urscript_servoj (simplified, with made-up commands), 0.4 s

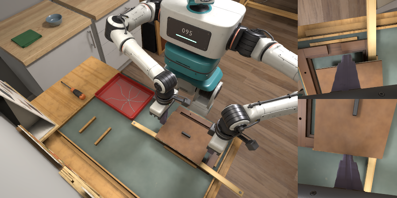R joints 102 -3 -102 77 -75 80 -13, 438 84 61, 0 1 -100, 100 0 0, 0. L joints 111 62 -113 108 98 -82 -47, 436 315 61, 1 -2 -100, 100 0 1, 0. Torso joints 377. Base. Camera 800 295 798, -46 -37 -81, -59 80 -2
right: servoj([1.7863, -0.0559, -1.7841, 1.3375, -1.3069, 1.3937, -0.2229])
right: rq_move(255)
left: servoj([1.9357, 1.0898, -1.9655, 1.8793, 1.7166, -1.4393, -0.8191])
left: rq_move(255)
set_torso([0.377])
set_base([0.000, 0.000, 0.0000])

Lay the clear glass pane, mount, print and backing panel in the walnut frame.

right: servoj([1.7961, -0.0973, -1.7675, 1.3914, -1.3048, 1.3683, -0.1297])
left: servoj([1.9617, 1.2082, -1.9690, 1.9753, 1.7049, -1.4688, -0.8364])
set_base([0.000, 0.000, 0.0004])
